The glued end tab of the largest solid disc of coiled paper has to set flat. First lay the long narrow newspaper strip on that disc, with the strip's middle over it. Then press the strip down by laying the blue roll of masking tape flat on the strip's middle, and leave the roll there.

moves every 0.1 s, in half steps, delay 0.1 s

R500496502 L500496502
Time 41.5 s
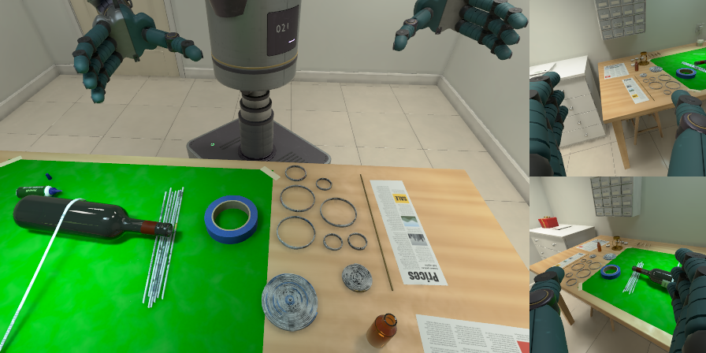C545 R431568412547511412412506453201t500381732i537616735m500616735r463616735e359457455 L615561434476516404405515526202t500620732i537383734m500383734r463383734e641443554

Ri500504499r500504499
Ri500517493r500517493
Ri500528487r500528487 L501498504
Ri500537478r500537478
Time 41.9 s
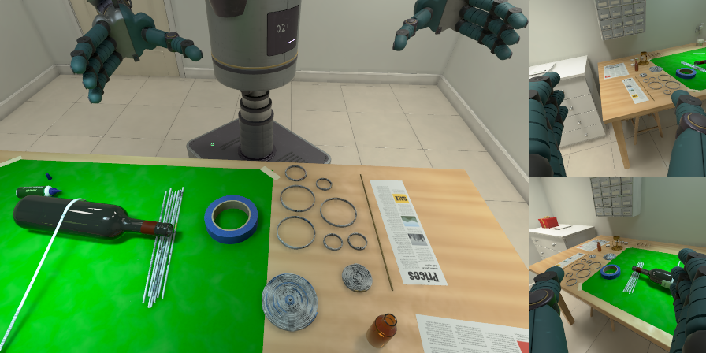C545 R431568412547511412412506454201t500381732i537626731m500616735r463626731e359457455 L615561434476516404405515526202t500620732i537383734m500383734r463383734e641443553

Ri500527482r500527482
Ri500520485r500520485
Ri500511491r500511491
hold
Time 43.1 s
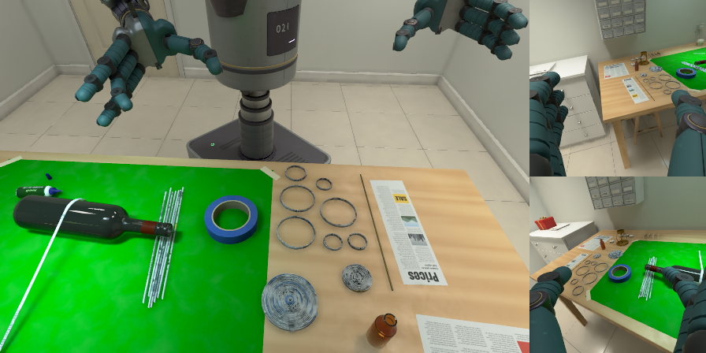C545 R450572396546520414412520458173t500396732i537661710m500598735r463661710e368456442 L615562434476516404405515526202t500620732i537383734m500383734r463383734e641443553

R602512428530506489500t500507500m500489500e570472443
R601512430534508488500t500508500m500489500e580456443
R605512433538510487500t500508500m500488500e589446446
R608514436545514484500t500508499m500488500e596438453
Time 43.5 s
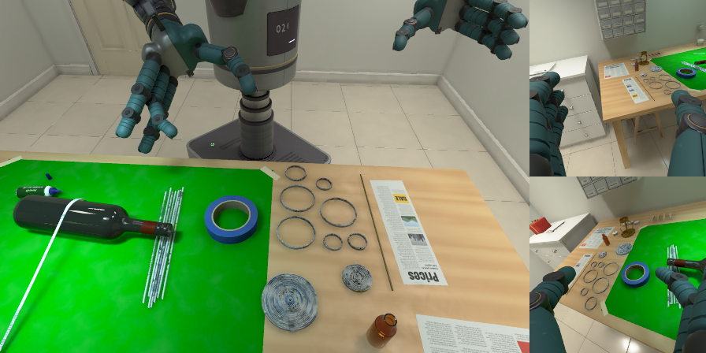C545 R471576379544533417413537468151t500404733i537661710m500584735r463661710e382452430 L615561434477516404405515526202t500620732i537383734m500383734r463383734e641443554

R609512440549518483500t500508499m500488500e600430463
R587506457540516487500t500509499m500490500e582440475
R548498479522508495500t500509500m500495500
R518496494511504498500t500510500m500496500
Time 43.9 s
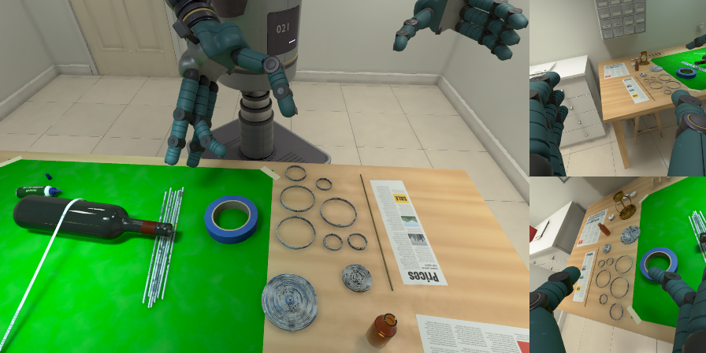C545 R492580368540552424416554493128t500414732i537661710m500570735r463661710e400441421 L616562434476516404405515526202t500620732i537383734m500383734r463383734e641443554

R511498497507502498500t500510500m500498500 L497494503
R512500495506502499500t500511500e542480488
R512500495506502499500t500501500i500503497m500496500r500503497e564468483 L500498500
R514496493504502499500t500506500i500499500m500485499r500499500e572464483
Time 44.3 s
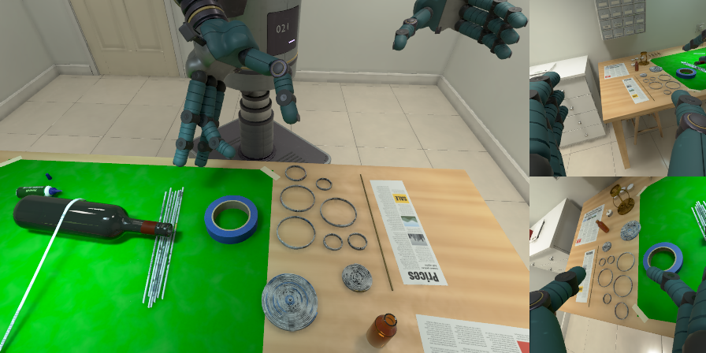C545 R494581367539555426417555497115t500425732i537661710m500568735r463661710e406437420 L615561434477516404405515526202t500620732i537383734m500383734r463383734e641443554

R513502497506502499500t500501500i500504496m500501500r500504496e587462482
R513502497508504500500t500505500i500505495m500504500r500505495e603458484 L499496504
R512496493506504499500i500507494r500507494e610456488
R512496493506504501500i500506494r500506494e609460492
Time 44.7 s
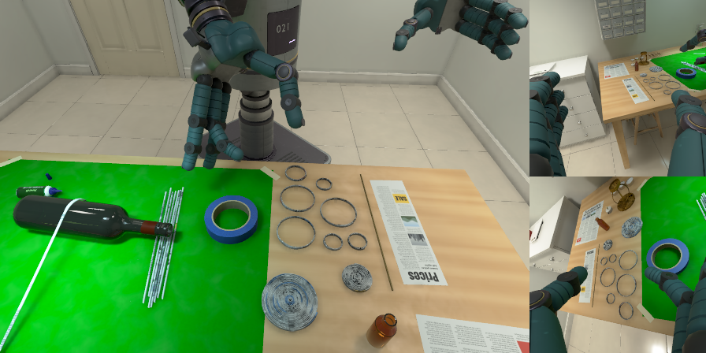C545 R497582365539557428418557501110t500427732i537658712m500566735r463658712e422429417 L615561434476516404405515526202t500620732i537383734m500383734r463383734e641443554

R512498495506506501500i500506494r500506494e604466496
R512498493506506501500i500506494r500506494e601470500
R512496493506506501500i500506494r500506494e596472503
R512496493506506501500e589476505
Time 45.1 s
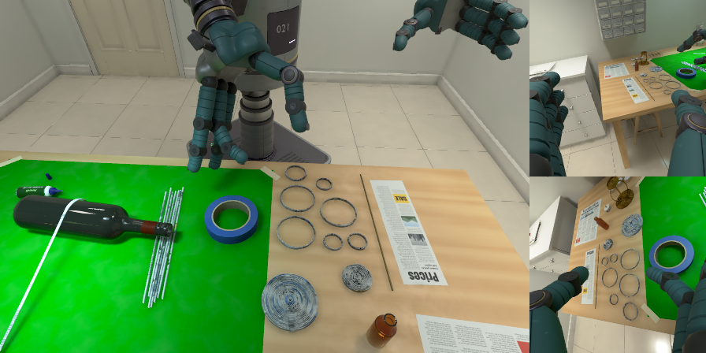C545 R500582363539559429419559505110t500429732i537659712m500567734r463658712e442422416 L615561434476516404405515526202t500620732i537383734m500383734r463383734e641443554

R512500495506506501500e583482506
R514500493506506499500e582484510
R517500490508506500500i500506494r500506494e596482513
R521500489508508500500e607482518
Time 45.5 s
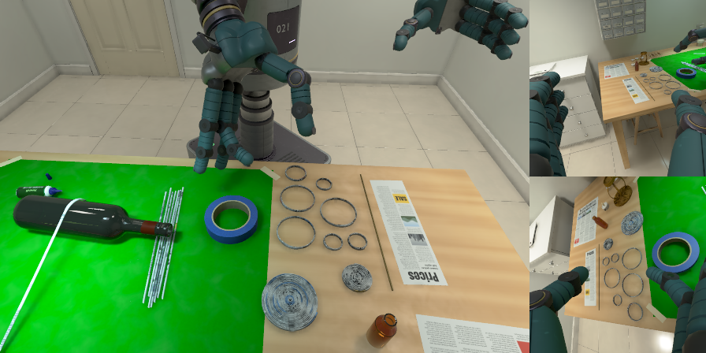C545 R503582361538562431420560510110t500429732i537658712m500567734r463658712e458418418 L615561434476516404405515526202t500620732i537383734m500383734r463383734e641443554

R523500489508508500500e602486521
R523502489510510500500i500507494r500507494e589488524
R521500489510510500500i500507494r500507494e575490522
R521500489508508500500e563492520
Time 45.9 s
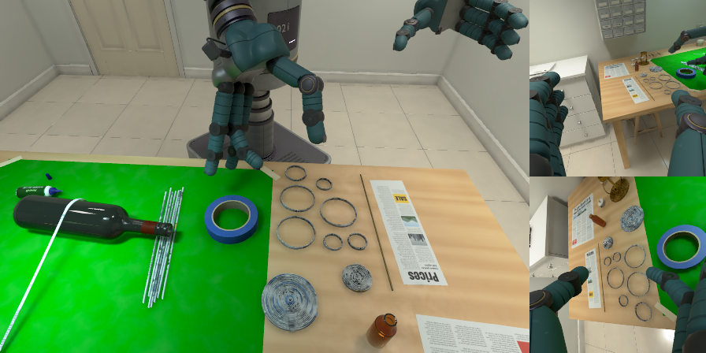C545 R508583359535567434422560519110t500429732i537659711m500567734r463659711e476415422 L616561434476516404405515526202t500620732i537383734m500383734r463383734e641443554

R521500489509508498500i500503497r500503497e552496517
R521502491509508498500e542498514
R523500489511508498500e537496515
R544508478519516496500e558496522
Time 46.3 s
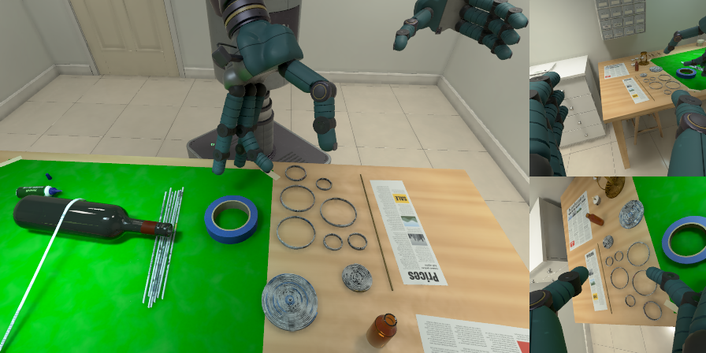C545 R513584356533571438425560528110t500429732i537663707m500567734r463664707e485413425 L616561434476516404405515526202t500620732i537383734m500383734r463383734e641443554

R574514465531526493500e568498525
R594520459539534493500e569506523
R599522458543538494500e555518509
R598522460542540496500e536534488
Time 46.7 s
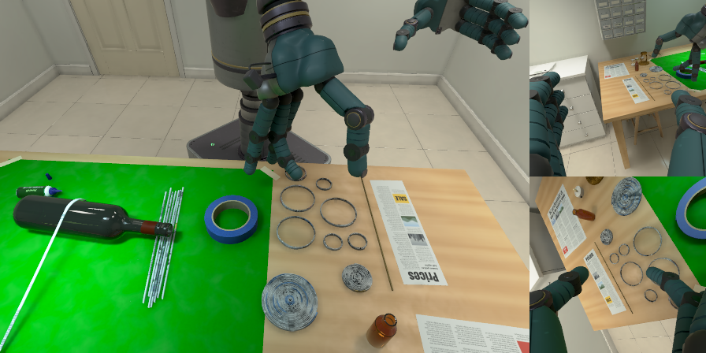C545 R529589349526583451437553556110t500429732i537664707m500568734r463664707e495412429 L616562434476516404405515526202t500620732i537383734m500383734r463383734e641443554

R594522459539540499500
R590524460535542500500e499570446
R590528462533540500500e493588435
R583530463529538501500e500604434
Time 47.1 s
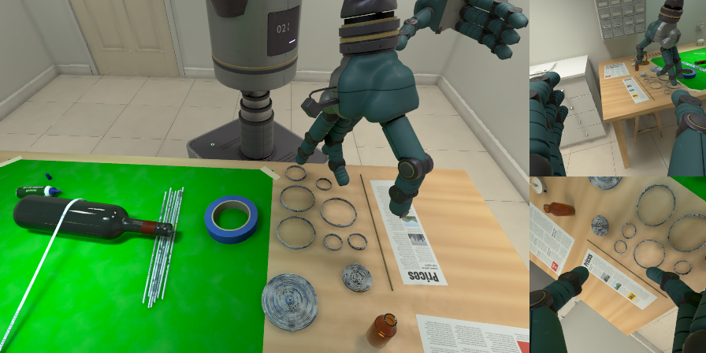C545 R549595341513595471460532586110t500429732i537664707m500568734r463664707e499422423 L616561434477516404405515526202t500620732i537383734m500383734r463383734e641442554

R576532465527536500500e507616438
R569536470522534501500e515626446
R560538473518530502500e523628458
R553542478514528503500e530632468
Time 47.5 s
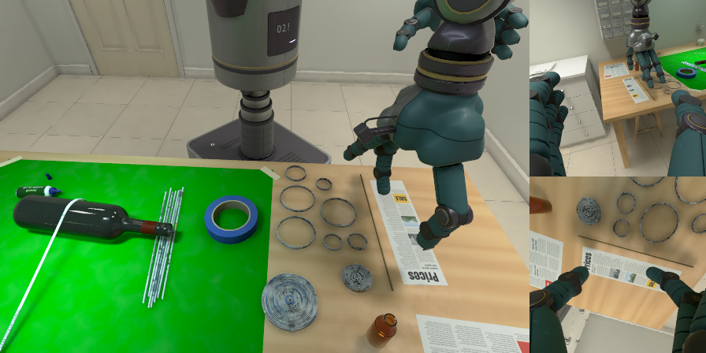C545 R565602334504599491485510598110t500429732i537664707m500568734r463664707e501446411 L616562434477516404405515526202t500620732i537383734m500383734r463383734e641442554

R544542480512524503500e533628481
R535542484508520502500e534624488
R523534489504512501500e521594497
R509524496e509554498
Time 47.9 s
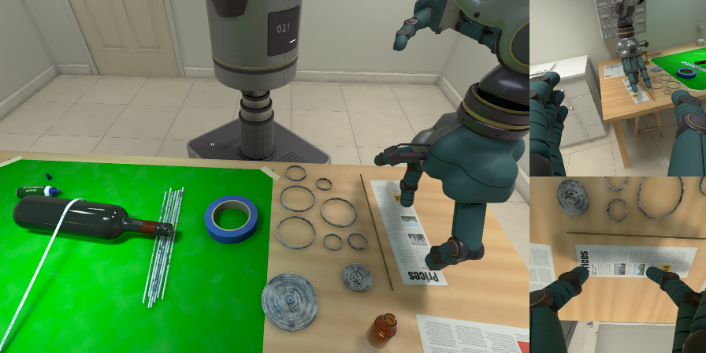C545 R574611331499600502503498600110t500429732i537664707m500568734r463664707e508473406 L616562434477516404405515526202t500620732i537383734m500383734r463383734e641442554

R500508498e499518498
hold
hold
hold
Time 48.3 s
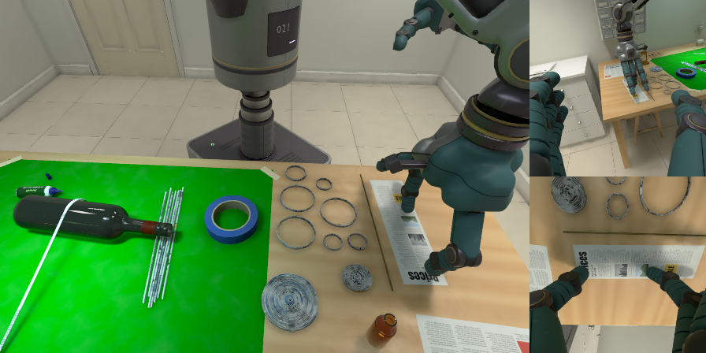C545 R575614330500600501503499600110t500429732i537664707m500568734r463664707e508479406 L616561434476516404405515526202t500620732i537383734m500383734r463383734e641443554

hold
hold
hold
R498494501
hold
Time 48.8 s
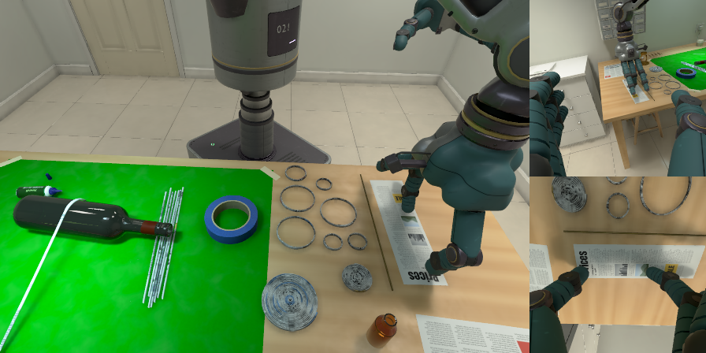C545 R575614330500600501503499600110t500429732i537664707m500568734r463664707e508478406 L616561434476516404405515526202t500620732i537383734m500383734r463383734e641443554

hold
R497496503
hold
R498498501500502500500
R494504501
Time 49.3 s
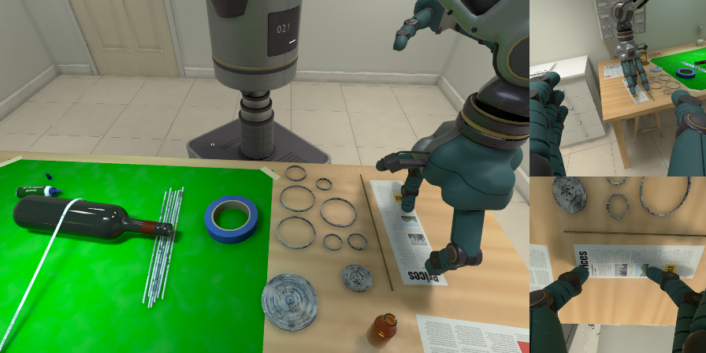C545 R574614330500600501503499600110t500429732i537664707m500568734r463664707e507477406 L616561434476516404405515526202t500620732i537383734m500383734r463383734e641443554

R489510502500504500500
R487514501e493528494
R490516500e489532495
R492514500e493536494
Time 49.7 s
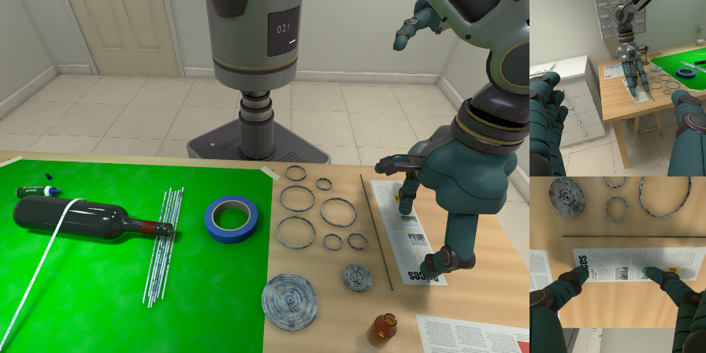C545 R573616330500600501505499600110t500429732i537664707m500568734r463664707e506479405 L616561434476516404405515526202t500620732i537383734m500383734r463383734e641443554

R498510501e498528500
R500506502e500528500
Re500530500
hold
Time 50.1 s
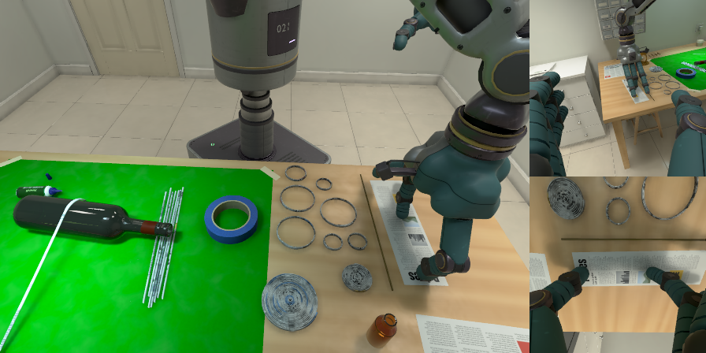C545 R573618330500600500505500600109t500430732i537664707m500568734r463664707e504482404 L615561435476516404405515526202t500620732i537383734m500383734r463383734e641443554

hold
hold
hold
Rt500504500m500496500
R497504503502502500500t500510500m500490500
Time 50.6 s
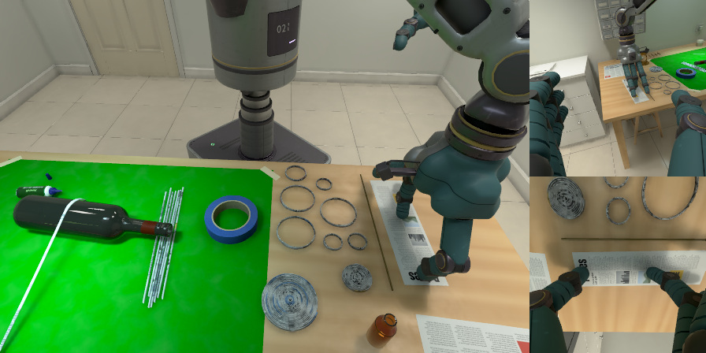C545 R572618330500600500505500600109t500430732i537664707m500568734r463664707e504482404 L616561434476516404405515526202t500620732i537383734m500383734r463383734e641443554

Rt500512500m500488500
Rt500512500m500488500
Rt500512500m500488500
Rt500512500m500488500
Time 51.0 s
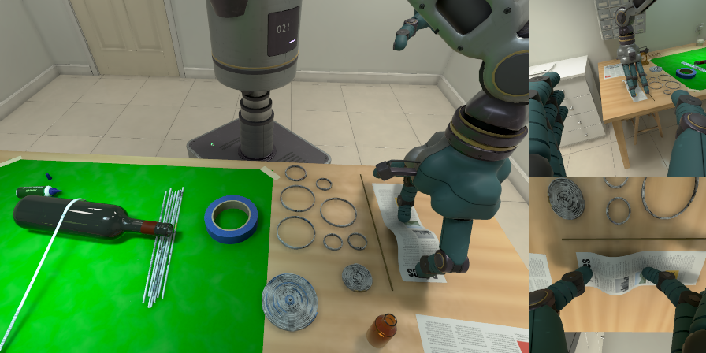C545 R572618329500600500506500600092t500438732i537664707m500558734r463664707e504482404 L616561434476516404405515526202t500620732i537383734m500383734r463383734e641443554

R499504506t500512500m500488500
Rt500512500m500489500
Rt500512500m500489500
Rt500512500m500489500
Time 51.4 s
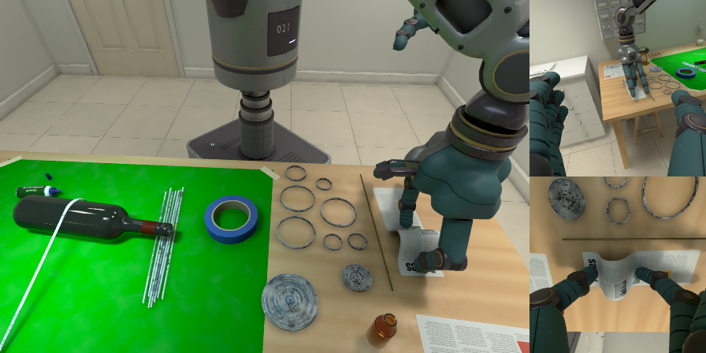C545 R573618329500600499506501600068t500448732i537664707m500545734r463664707e504482404 L616561434476516404405515526202t500620732i537383734m500383734r463383734e641443554

Rt500512500m500489500
Rt500512500m500489500
R496504507t500512500m500489500
Rt500512500m500489500
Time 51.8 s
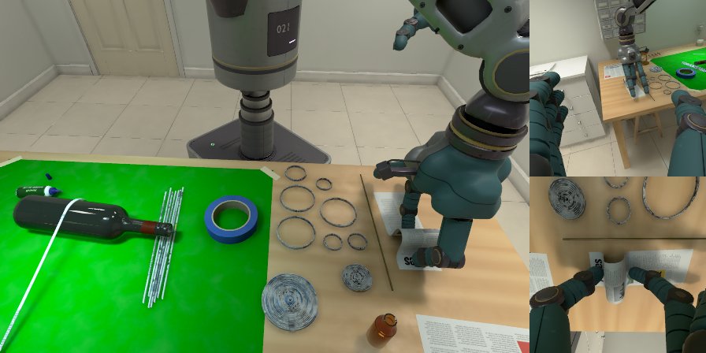C545 R573618329500600499506501600043t500460732i537664707m500532734r463664707e504482404 L616561434476516404405515526202t500620732i537383734m500383734r463383734e641443554

Rt500512500m500496500
Rt500510500m500496500
Rt500504498i500498502m500492497r500498502
R499504506t500510496i500491507m500479493r500491507
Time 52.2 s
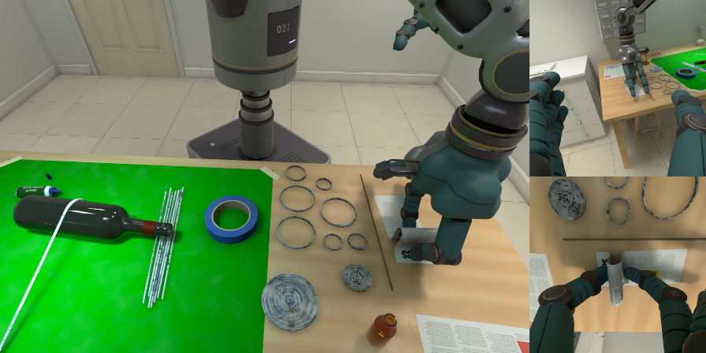C545 R572618329500600499506501600022t500472732i537664707m500523734r463664707e504482404 L616561434476516404405515526202t500620732i537383734m500383734r463383734e641443554

Rt500515493i500490508m500472488r500490508
Rt500513496i500490508m500480492r500490508
Ri500490508m500490497r500490508
Rt500505499i500490507m500494498r500490507
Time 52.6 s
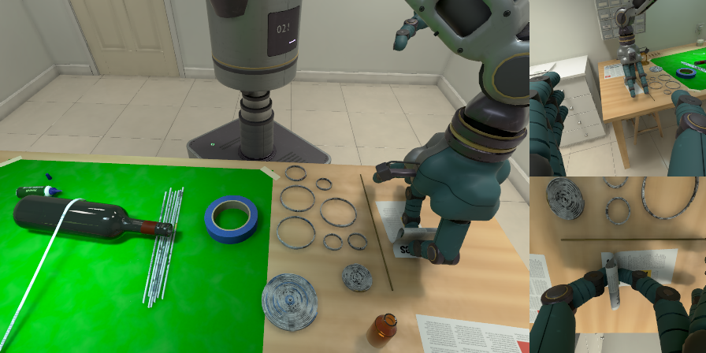C545 R572619330500600500506500600000t500480728i537655714m500507729r463655714e504483404 L616561434476516404405515526202t500620732i537383734m500383734r463383734e641443554

Rt500504500i500489507m500496500r500489507
R499492506t500501501i500489507m500501502r500489507
R498472508t500499501i500489506m500503502r500489506
R500448510t500499501i500489506m500504502r500489506
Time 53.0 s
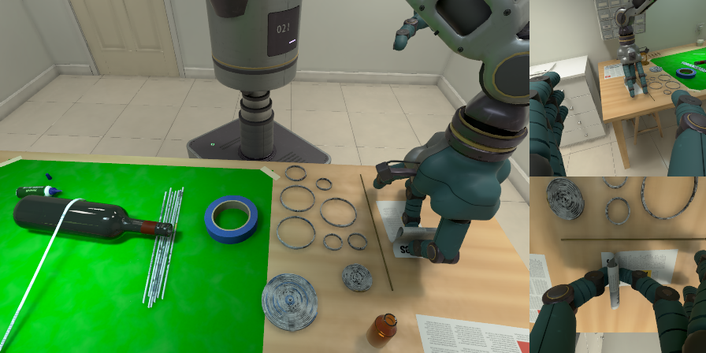C545 R572618330500600500506500600000t500480730i537642723m500507730r463642723e504483404 L616561434476516404405515526202t500620732i537383734m500383734r463383734e641443554

R499420512i500495503m500504502r500495503
R498408516500498500500t500498501i500504498r500504498
R498400516500496502500i500511494m500503502r500511494
R498398516501494502500i500514491r500514491
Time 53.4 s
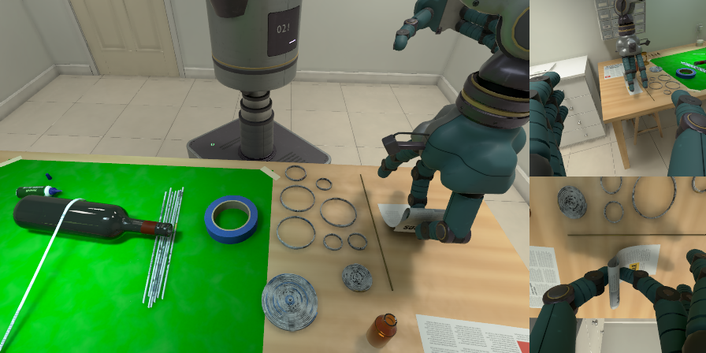C545 R573605332500600499506501600004t500479731i537634728m500511733r463634728e500469404 L616561434476516404405515526202t500620732i537383734m500383734r463383734e641443554

R497398514499492504500t500499501i500513491r500513491
R488406514499488506500i500511492r500511492
R473422510496484507500i500509494m500501500r500509494e493450513
R450442502496482507500i500507495r500507495e483454510
